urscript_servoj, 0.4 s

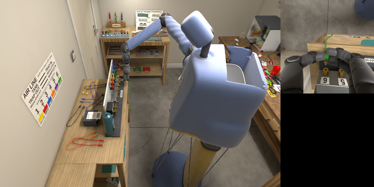R joints 100 61 -125 105 -62 -6 26, 689 -485 922, 6 -3 -100, -28 96 -5, 2, tips 0 -15 160, 15 6 162, -15 12 161. Torso joints 842. Base. Camera 143 859 2076, 21 -70 -69, -96 -28 0
servoj([1.7438, 1.0574, -2.1860, 1.8391, -1.0819, -0.1080, 0.4614])
rq_move(252)
set_thumb([0.000, -0.015, 0.160])
set_index([0.015, 0.006, 0.162])
set_middle([-0.015, 0.012, 0.161])
set_torso([0.842])
set_base([0.000, 0.000, 0.0000])

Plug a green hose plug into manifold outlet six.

servoj([1.7443, 1.0571, -2.1862, 1.8381, -1.0812, -0.1082, 0.4609])
rq_move(255)
set_thumb([0.000, 0.000, 0.151])
set_index([0.015, -0.008, 0.153])
set_middle([-0.015, -0.001, 0.154])
set_base([0.000, 0.000, 0.0002])
